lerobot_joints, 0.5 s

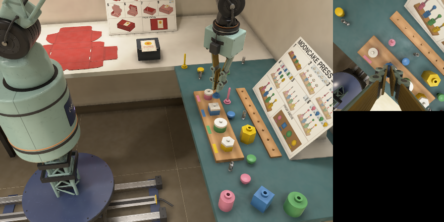R joints 7 38 112 2 30 -46, 740 -80 946, 1 1 -100, 61 -80 0, 8. Torso joints 155. Base. Camera 417 -946 1627, 10 73 -67, 99 -14 0
{"j1.pos": 6.8, "j2.pos": 38.0, "j3.pos": 111.7, "j4.pos": 1.8, "j5.pos": 29.7, "j6.pos": -45.6, "grip.pos": 4, "t1.pos": 155.4, "forward.pos": 0.0, "left.pos": 0.0, "turn_left.pos": 0.0}

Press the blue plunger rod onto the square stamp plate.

{"j1.pos": 8.0, "j2.pos": 38.9, "j3.pos": 112.4, "j4.pos": 0.0, "j5.pos": 28.6, "j6.pos": -45.2, "grip.pos": 0, "t1.pos": 155.4, "forward.pos": -0.1, "left.pos": 0.0, "turn_left.pos": 0.0}
